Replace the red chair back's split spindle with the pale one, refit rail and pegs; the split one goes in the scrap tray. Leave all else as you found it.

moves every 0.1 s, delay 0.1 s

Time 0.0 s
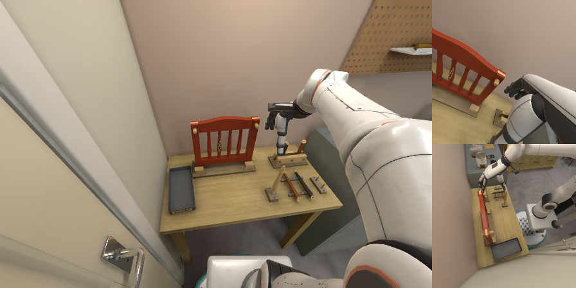C541 R560602377501600500500500600136t521485675i530648677m506649678r482650673l460647646e534535245 E500541

hold
E493501
E476505
E451511
E422518
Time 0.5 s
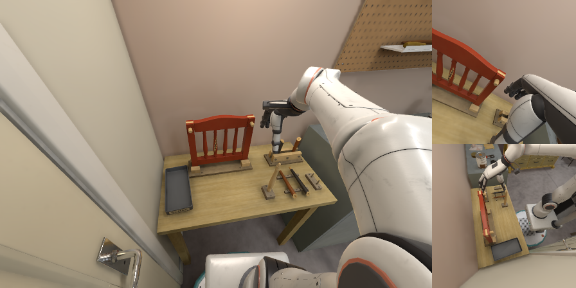C542 R552602381501600500495500600136t521485675i530648677m506649678r482650673l460647646e533535247 E497542

E395524
E371530
E353534
E339537
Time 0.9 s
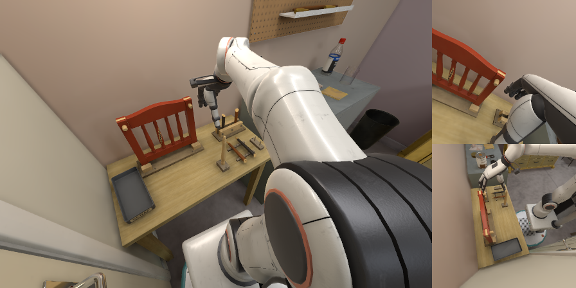C548 R480600390501600500451500587136t521485675i530648677m506649678r482650673l460647646e521533261 E471548

E331538
E331538
E338537
E352534
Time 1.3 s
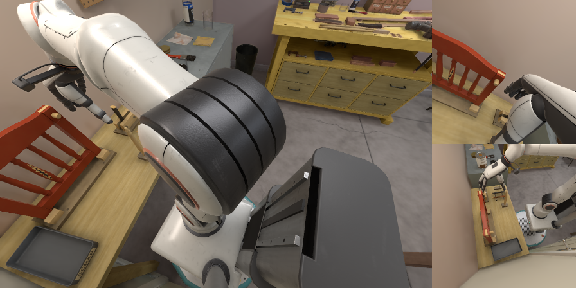C557 R379597339500600501405500532136t521485675i530648677m506649678r482650673l460647646e495530270 E429557

E372529
E396524
E424517
E454511
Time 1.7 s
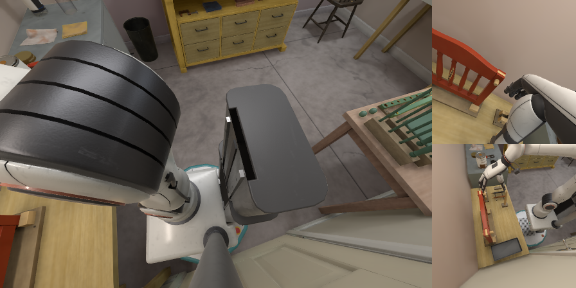C565 R341595263500600501402500478136t521485675i530648677m506649678r482650673l460647646e476528265 E398564

hold
hold
hold
hold
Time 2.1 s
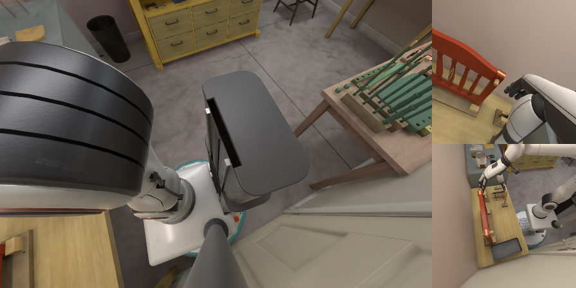C566 R339594245500600501405500467136t521485675i530648677m506649678r482650673l460647646e473528262 E391566

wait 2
E501499
E511497
E531493
E558487
E586480
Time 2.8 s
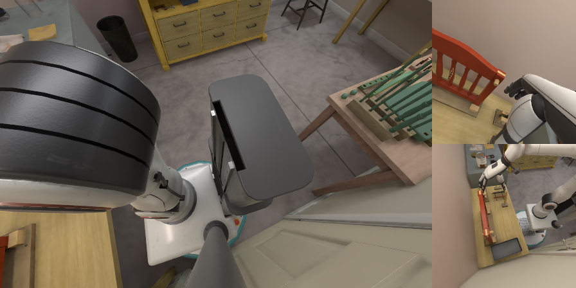C565 R340595256500600501403500474136t521485675i530648677m506649678r482650673l460647646e475528264 E395565

E612474
E635469
E653465
E665463
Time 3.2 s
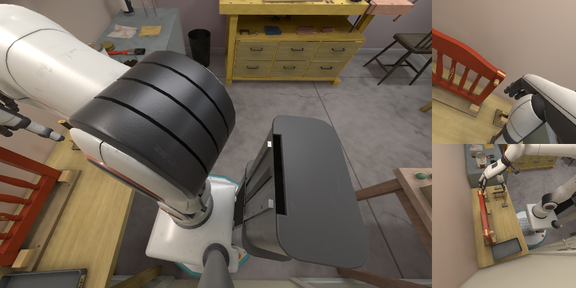C559 R369596327500600501403500523136t521485675i530648677m506649678r482650673l460647646e491530270 E423559

E670462
E667462
E658464
E643467
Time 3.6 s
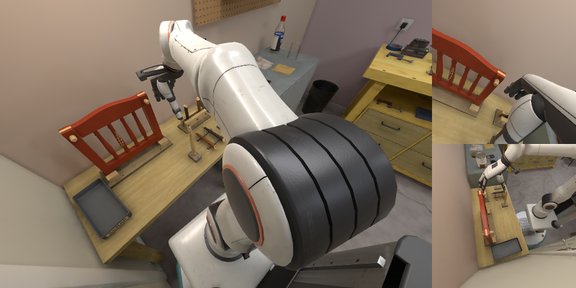C549 R464599387501600501443500582136t521485675i530648677m506649678r482650673l460647646e518533264 E465549

E622472
E597478
E566485
E537492
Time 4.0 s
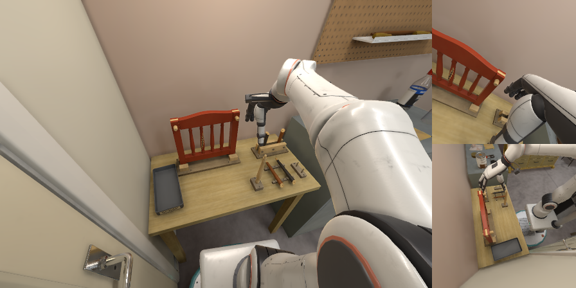C543 R547602382501600500491500600136t521485675i530648677m506649678r482650673l460647646e532535248 E495542

hold
hold
hold
hold
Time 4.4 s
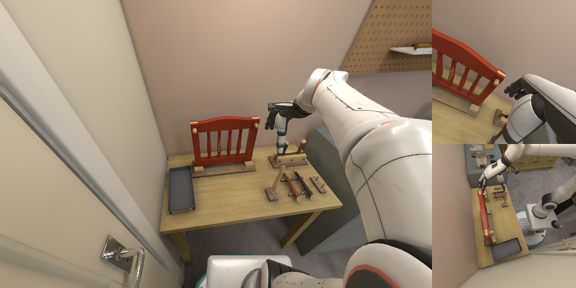C541 R561602377501600500500500600136t521485675i530648677m506649678r482650673l460647646e534535245 E500541

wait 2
B499498500
B493491500
B483480500
R502499498 B473468500
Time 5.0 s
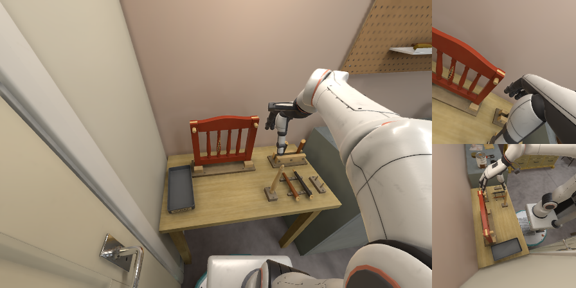C542 R561602377501600500500500600136t521485675i530648677m506649678r482650673l460647646e533535246 E500541

B467461500
B465458501
B467461501
B473468500
